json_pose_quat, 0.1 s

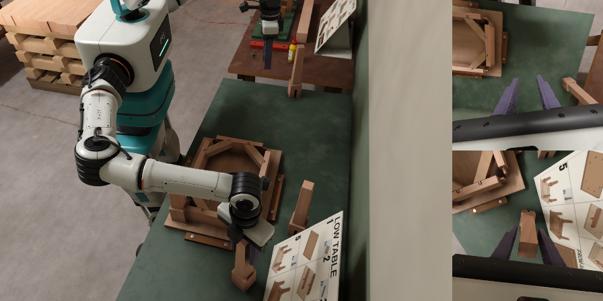R 464 -541 963, 0 0 -100, 83 -56 0, 49. L 475 127 1093, 0 0 -100, -12 99 0, 41. Base. Camera 495 -935 1765, -11 67 -73, 99 14 -3
{"right": {"position": [0.464, -0.541, 0.963], "rotation": [0.002, 0.885, 0.467, -0.001], "gripper": 0.049}, "left": {"position": [0.475, 0.127, 1.093], "rotation": [0.002, -0.060, 0.998, 0.001], "gripper": 0.041}, "base": [0.000, 0.000, 0.000]}

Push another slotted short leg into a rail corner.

{"right": {"position": [0.464, -0.541, 0.957], "rotation": [0.002, 0.884, 0.467, 0.001], "gripper": 0.040}}
